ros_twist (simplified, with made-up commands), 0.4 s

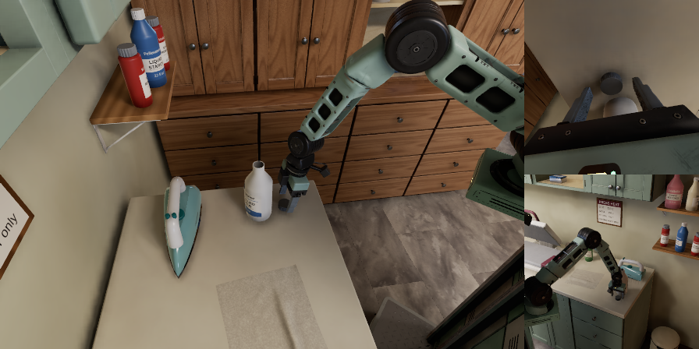R 724 89 34, 11 15 -98, -77 63 1, 70. Camera 406 636 733, 44 -58 -69, -80 -61 0

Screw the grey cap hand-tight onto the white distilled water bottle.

twist: {linear: {x: 0.004, y: 0.005, z: -0.035}, angular: {x: 0.00, y: 0.00, z: 0.00}}
gripper: {position: 0.030}
